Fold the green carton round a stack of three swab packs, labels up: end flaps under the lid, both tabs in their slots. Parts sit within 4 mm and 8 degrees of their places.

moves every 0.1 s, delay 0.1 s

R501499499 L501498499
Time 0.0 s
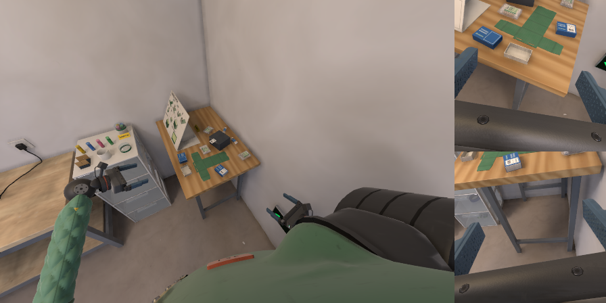C548 R559679327445536576580496560110e580646161 L397655355564542564569504428110e376671202

L499497497500499498500
L495495493500498494500
L487491487501496486500
L478485482501493479500
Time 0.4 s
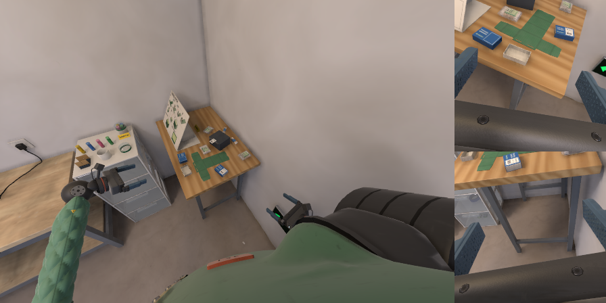C548 R559679327445536576580496560110e580646161 L394654352566535566572497430110e378672198

L469477479501490471500e529511480
L461469478501487464500e536514484
R502500500 L458464481501486460500e538515491
L456460486501487459500e535515499
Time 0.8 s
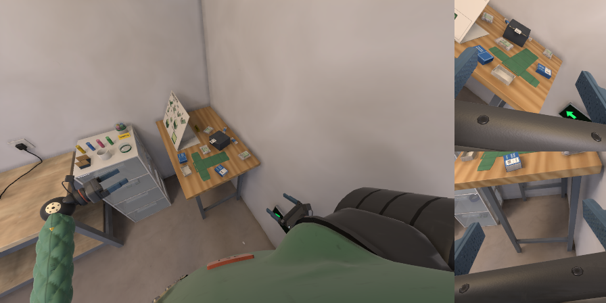C548 R559679327445536576580496560110e580646162 L378642344563503578572461443110e391677191

L456459492500488457500e532513507
L459463498499489457500
L462467505498491457500
L467471511497493456500
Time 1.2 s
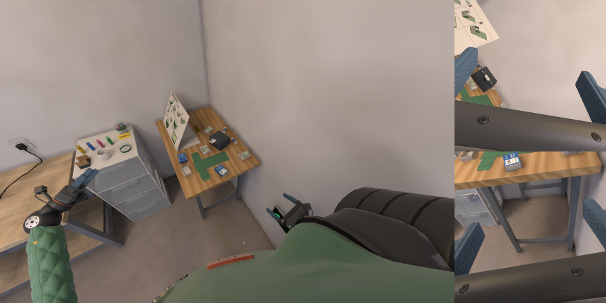C548 R559679327445536576580496560110e580646162 L362629342544475586548426453110e400681193

L473476518495495455500
L481482524494497456500
L490488530492499456500e484496506
L499494535491502457500e467489499
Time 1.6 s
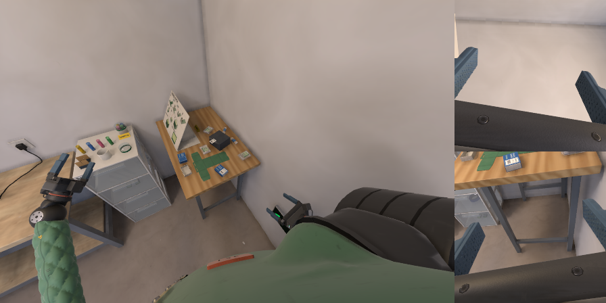C548 R559679327445536576580496560110e580646161 L351620353515463592488407465110e399681198

L506498532492503464500e455482493
L509500524493502475500e457480492
L511501517494502483500e462481493
L513500515495502486500e455476493
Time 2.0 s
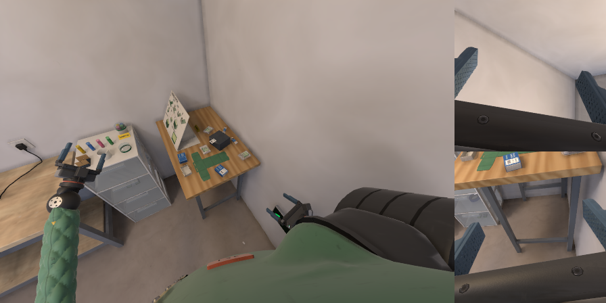C548 R559679327445536576580496560110e580646161 L353620363505468595452416474110e386676196

L513500515495503487500
L512501515495503487500
L515502516494503486500e424444499
L518504516493503486500e430443506
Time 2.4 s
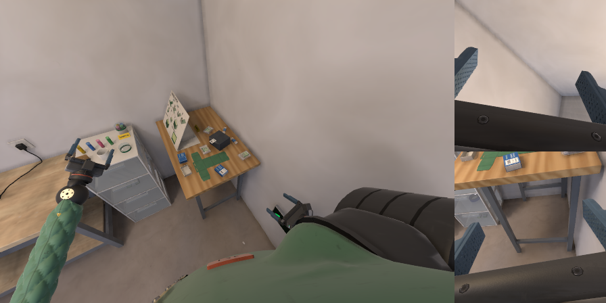C548 R559679327445536576580496560110e580646161 L358621370502474597435426482110e364663194

L519505516492503486500e446452513
L521504517492504486500
L522503517493504486500e474474521
L528505518491504484500e481480525
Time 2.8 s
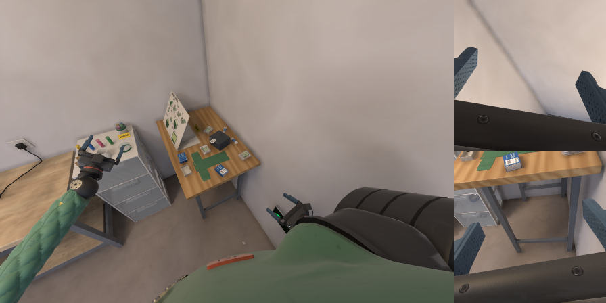C548 R560679327445536576580496560110e581646161 L367624378503485599418443494110e340641201

L540508522487506481500e482481532
L547509524485507479500e485483539
L553511522483507479500e489485541
L559513519481507480500e488481545
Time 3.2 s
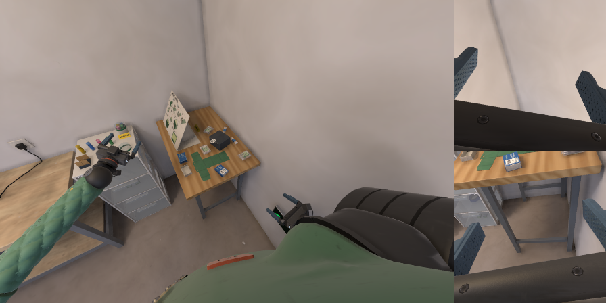C548 R560679327445536576580496560110e580646161 L382628386508501600406466508110e335637212

L563515516479507481500
L572519510474506481500
L576522501471505484500
L577527489467503488500
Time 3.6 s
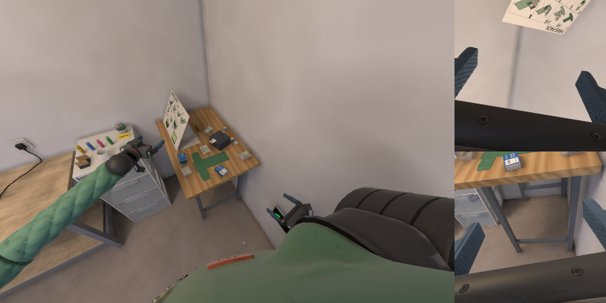C548 R560679327445536576580496559110e580646161 L410636392521530593403499522110e332630232

L573533478463500492500e510493554
L556537464462496499500e513496547
L538538453463492506500e515500540
L514531453469489511500e512501528
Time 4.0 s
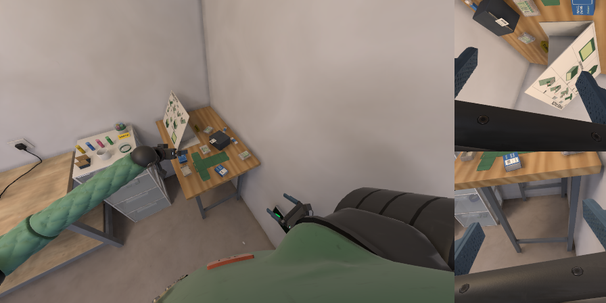C548 R559679326445536576580496560110e580645160 L437653377519575563402515512110e338628256

L497522459477489513500e508499519
L491514471485491511500
L492508481491494507500
L495503491495497504500
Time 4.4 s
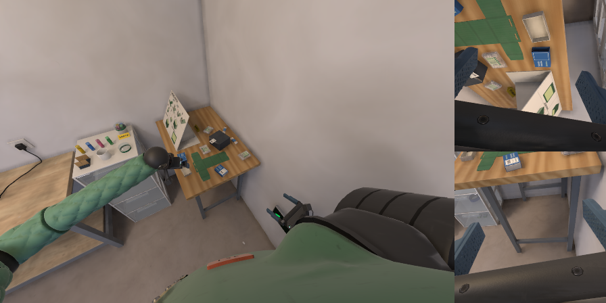C548 R559679326445536576580496560110e580645160 L435660364500590544400501497110e340627261

hold
hold
hold
hold
hold
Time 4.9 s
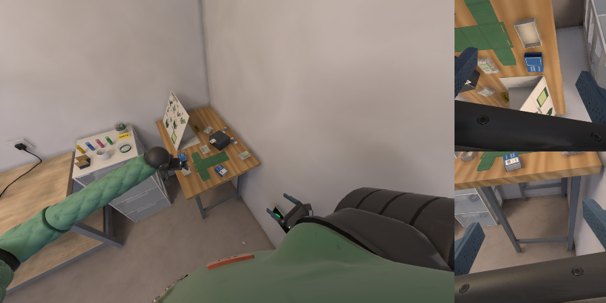C548 R559679326445536576580496560110e580645160 L435661364498591542400500496110e340627262

L502497499
L503497499
hold
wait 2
B501502498
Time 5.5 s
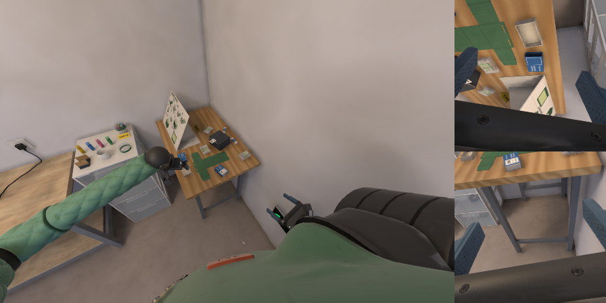C548 R559679326445536576580496560110e580645160 L435660364498591542400500496110e340627262

B504508494
B508516488
B513523482
B517531477
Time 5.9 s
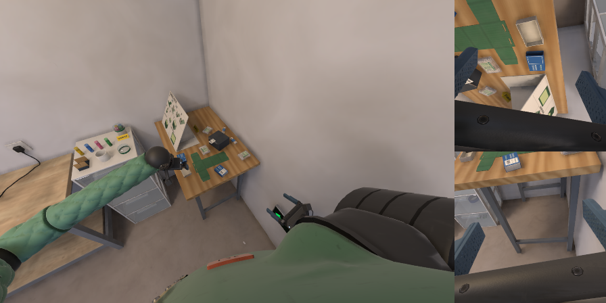C548 R558680327445535576580497560110e576646160 L434660364498591542400499496110e337627264

B521538472
B525544466
B527547463
B530552460
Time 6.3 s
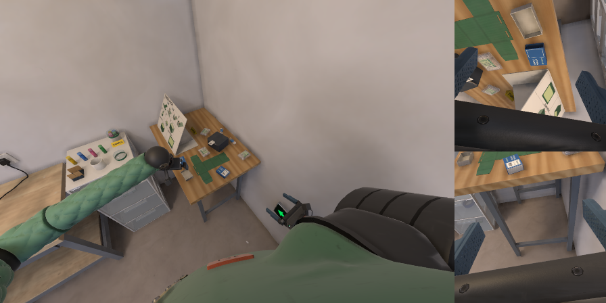C548 R559679327445536576580496560110e579646161 L434661364498591542400500496110e339627262

B531555458
B533557456
B532556457
B531556458
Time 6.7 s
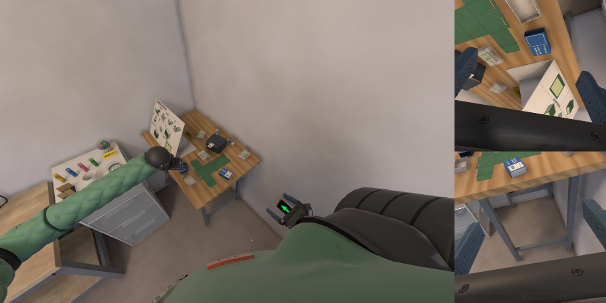C548 R560679327445536576580496560110e576646160 L435661364498591542400500496110e338627265

B531555458
B529551461
B528548463
B524543467
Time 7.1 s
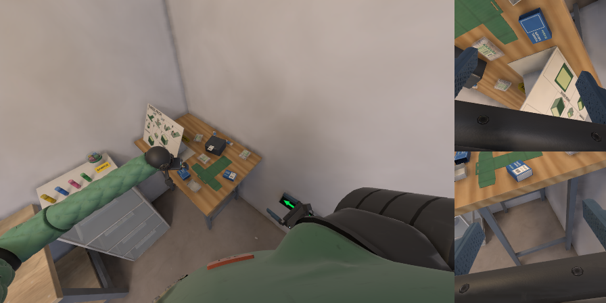C548 R560679327445536576580496560110e581646161 L436661364498591542400500496110e341627263

B520536473
B516529478
B512521484
B507513490
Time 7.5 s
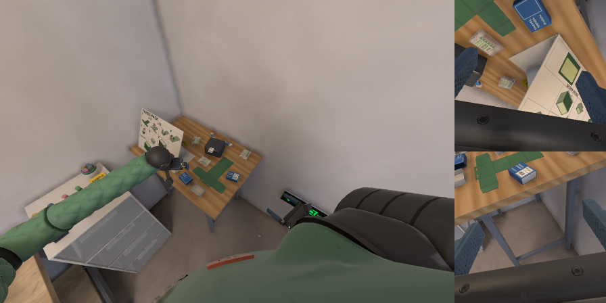C548 R561679326446536576580496559110e581645160 L437661363498591542400500496110e342627263

B503506496
hold
hold
hold
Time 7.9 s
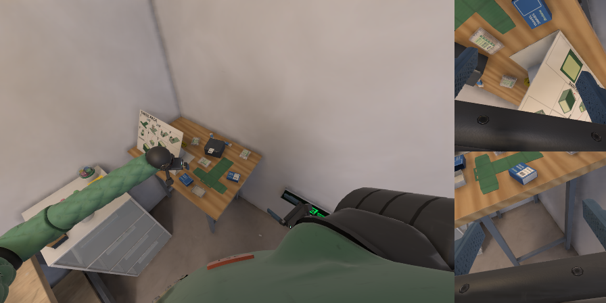C548 R560679326445536576580496560110e581645160 L436660363498591542400500496110e341628262

hold
Re504501502
Re523494502
Re544487502 L502498499
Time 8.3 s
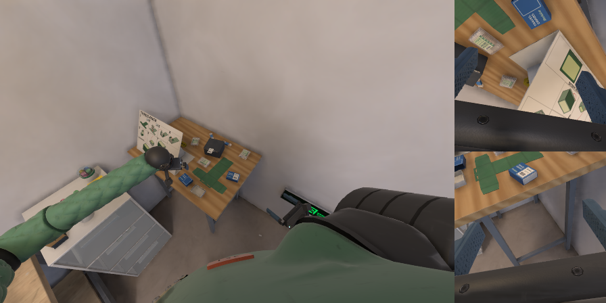C548 R559679327445536576580496560110e580645160 L435661364498591542400500496110e340627262

Re554483505
R503500499e556482508
Re555481511
Re554480514
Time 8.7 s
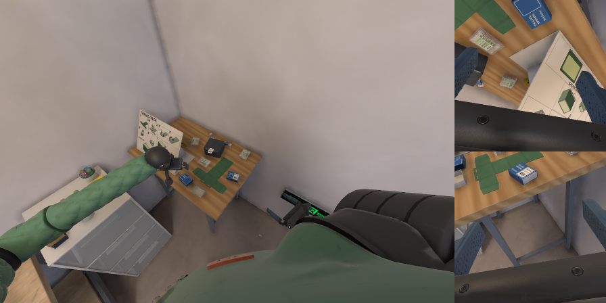C548 R559679327445536576580496559110e607636163 L435660363498591542400500496110e340627262

Re551480517
Re549481519
Re548481521
Re544482522
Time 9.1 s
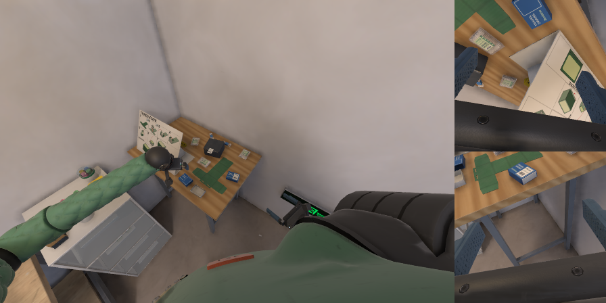C548 R559679327445536576580496559110e628627170 L435661364498591542400500496110e340627262

Re539483522
Re532485521
Re525488518
Re520491515
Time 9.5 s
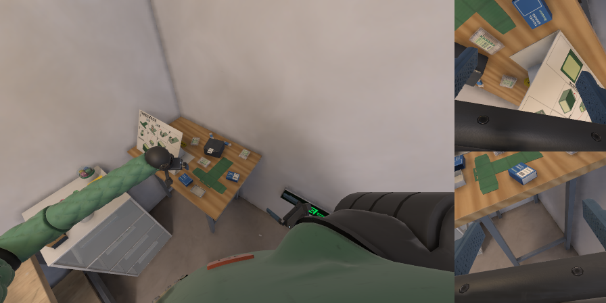C548 R559679326445536576580496560110e640621176 L435660363498591542400500496110e340627262

Re515495512
Re511496510
Re508497508
Re506498507
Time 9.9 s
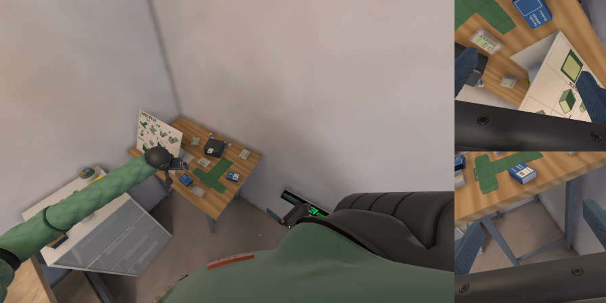C548 R559679326445536576580496560110e649616183 L435660363498591542400500496110e340627262

Re505499505
hold
hold
hold
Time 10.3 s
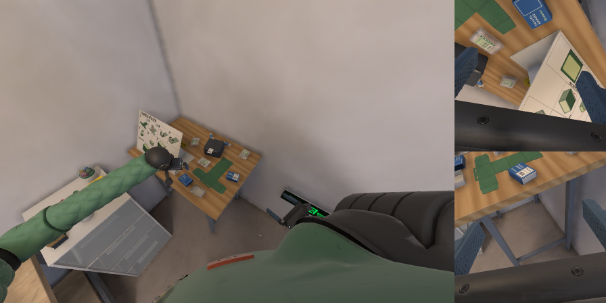C548 R559680326445536576580496560110e651615184 L435661363498591542400500496110e339627262

L507503504
L517508511499501500500
L531516519496506502500
L540521524492512505500
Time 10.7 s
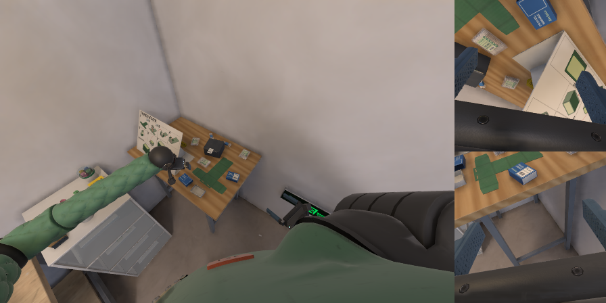C548 R559679327445536576580496560110e651615184 L439662366498591542400500497110e343629265

L548525528488519506500e539500557
L550527529485524507500
L549529528483527506500
L548531526482528504500
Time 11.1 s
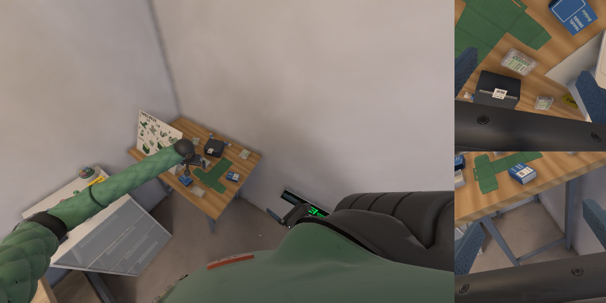C548 R559679326445536576580496560110e650615184 L457673377499596526403493522110e358630286

L542532522485524502500
L534531519489519501500
L524526513492513500500
L516518508496508500500
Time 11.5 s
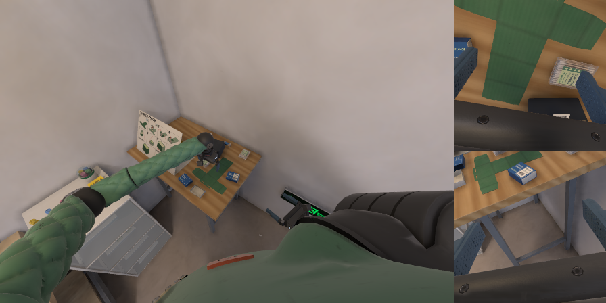C548 R559679326445536576580496560110e649615183 L475688387500600504417498556110e378629304

L507509503499504500500
hold
hold
hold
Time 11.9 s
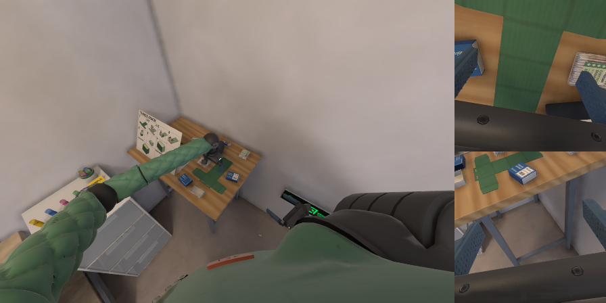C548 R558679326445536576580496560110e649615182 L479693389500600500422500563110e384630307

hold
hold
L499498499
L498498498
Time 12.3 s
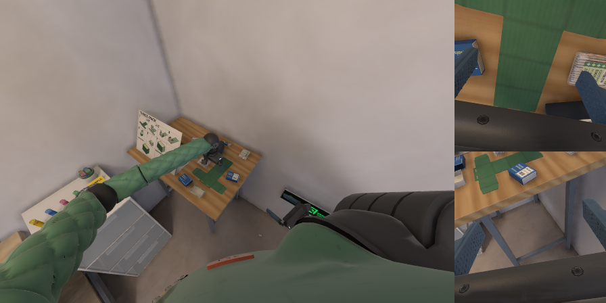C548 R559679326445536576580496560110e649615183 L480693390500600500422500563110e384630307

hold
hold
hold
L499509499500500500494
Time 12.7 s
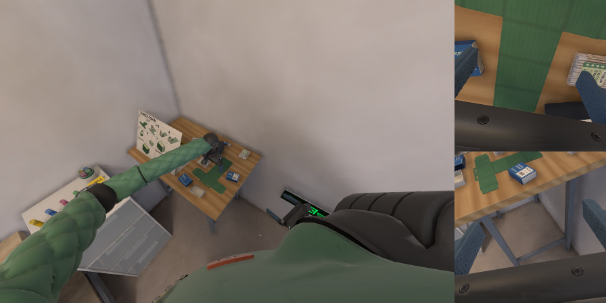C548 R559679326445536576580496560110e649615183 L479693389500600500422500563110e384630307

L500520498e506505499
L500529498e508509498
L500532498e510511497
L500532498e511512496
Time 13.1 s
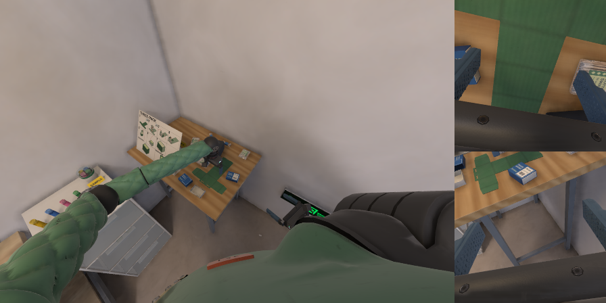C548 R559679326445536576580496560110e649615183 L479701389500600500422500563104e385632306

L500528499e510510497
L499520499e508507498
L499513498
hold
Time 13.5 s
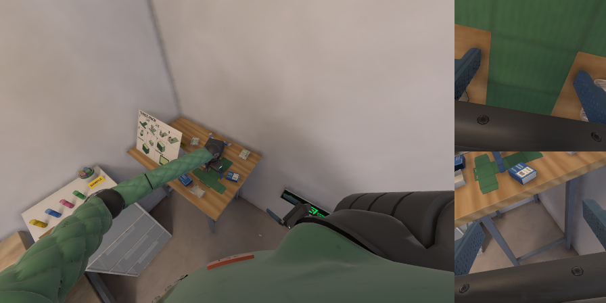C548 R559679326445536576580496560110e649615183 L479713389500600500422500563104e388636304

hold
hold
L500502499500500500478
hold
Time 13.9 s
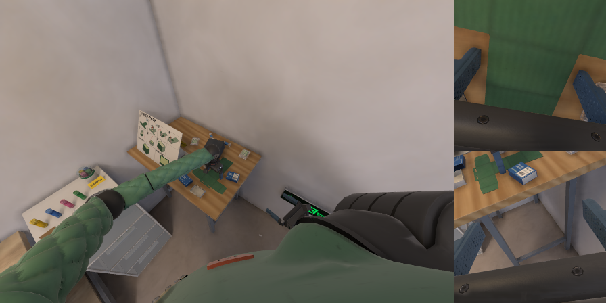C548 R559679326445536576580496560110e649615183 L479714390500600500422500562104e389637305

hold
hold
hold
hold
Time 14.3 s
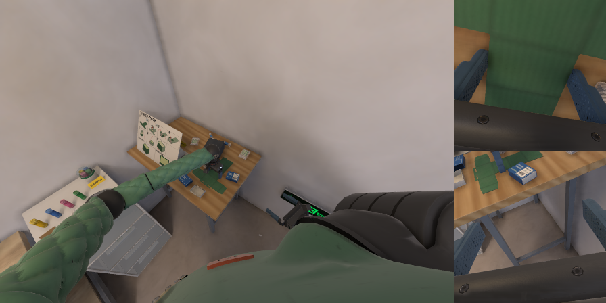C548 R559679326445536576580496560110e649616183 L479714390500600500422500563089e389637305

hold
L499502498500500500504
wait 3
L499498498
L499494498
L499487499
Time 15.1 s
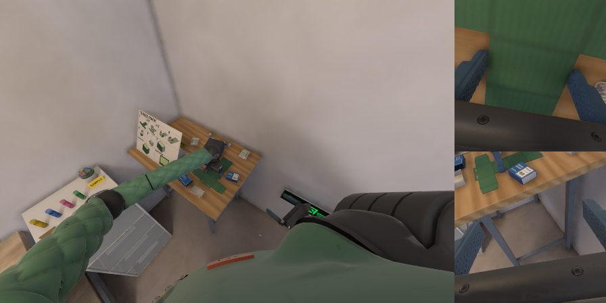C548 R559679326445536576580496560110e649616183 L479713389500600500422500563089e389636304

L500482498
L502478496500502500500
L505477492500506500500
L512483485500512500500
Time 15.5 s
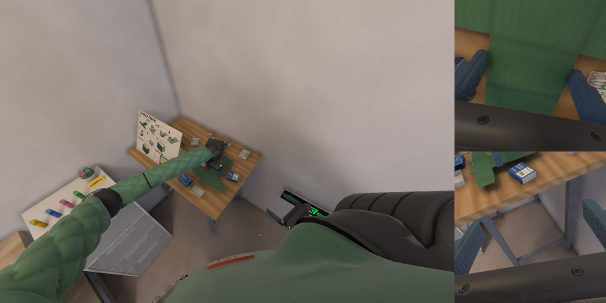C548 R559679326445536576580496560110e649615183 L481705388500600500424500566089e386634305

L518491478500518500500
L521496473500521500500e501495505
L521496472500522500500
L521497470499523500500
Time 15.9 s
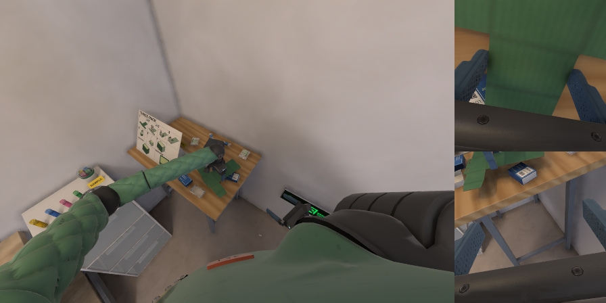C548 R559679326445536576580496560110e649615183 L489703378500600500446499584089e386632307

L520498469499524499500
L518499470500523499500
L518499469500523500500
L517499470500522500500
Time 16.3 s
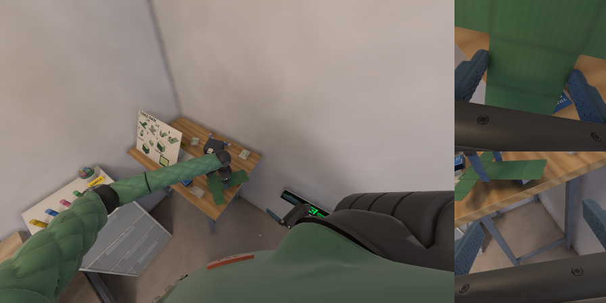C548 R559679326445536576580496560110e649615183 L497703365500600500478500598089e386631308

L515501472500520500500
L510510479500515500500
L506517487500509500500
L502520494e506505499
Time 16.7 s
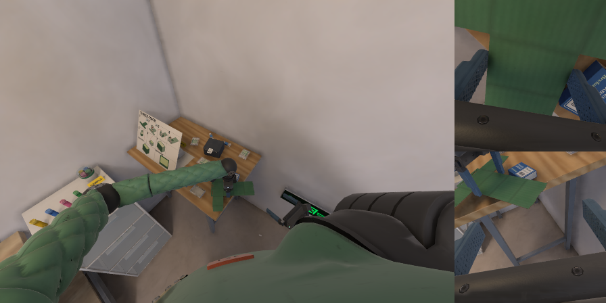C548 R558679326445536576580496560110e649615183 L501706357500600500500500600089e387631308

L500519498500501500500
L500514499
L500509498
hold
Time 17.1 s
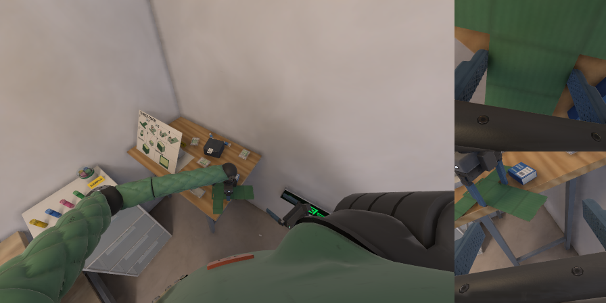C548 R558679326445536576580496560110e649616183 L502713356500600500502500600089e388633307

L499500499
hold
hold
L500499499
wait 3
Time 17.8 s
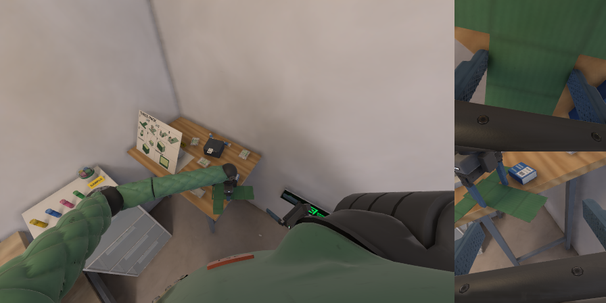C548 R559679326445536576580496560110e649616183 L502714356500600500501500600089e389634307

L499499499500500500521
hold
hold
hold
hold
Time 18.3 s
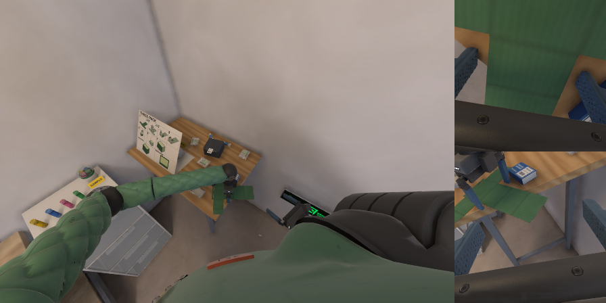C548 R558679326445536576580496560110e649616183 L502714356500600500501500600110e389634307

hold
L500495499
L500486500
L501473505501498499500
L505461516503492497500
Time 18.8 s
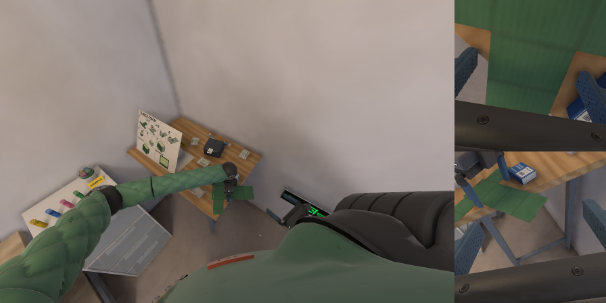C548 R558679326445536576580496560110e649616183 L502710357500600500501500600110e388633307

L511458530506485495500
L517467547509477493500
L521480559510471490500
L524488567511466487500e530513504
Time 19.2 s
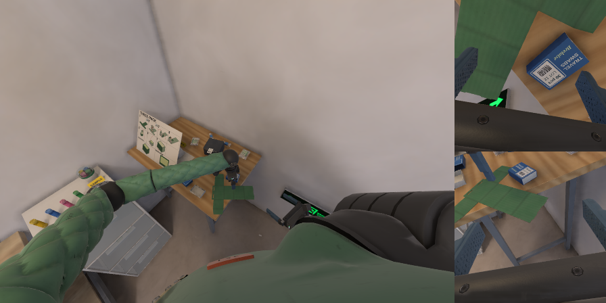C548 R559679326445536576580496560110e649615183 L508696373507599511475492596110e390631310

L524494566511466485500e533516502
L524497567511466483500e537519500
L522501563509469483500e540518499
L520503559507474484500
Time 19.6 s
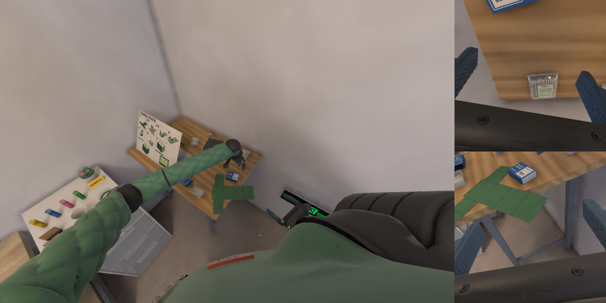C548 R558679326445536576580496560110e649615182 L519694404520593532426492567110e408639311

L516505548505482488500
L512507535504488492500
L508506521503493495500
L502502508
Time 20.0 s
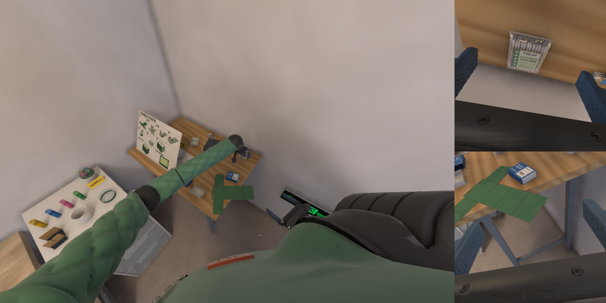C548 R558680326445536576580496560110e648616182 L525697419524588540415500552110e418641311

hold
L499498499
hold
L501501501501500500478
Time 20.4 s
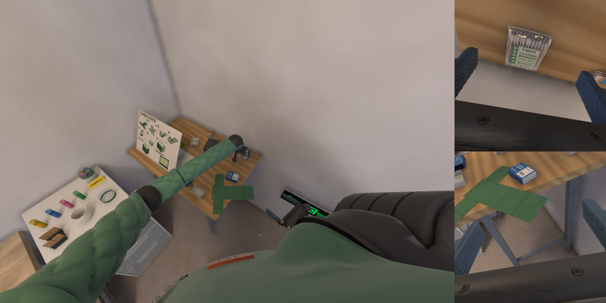C548 R558679326445536576580496560110e648616182 L525697421525588541414500551110e420642311

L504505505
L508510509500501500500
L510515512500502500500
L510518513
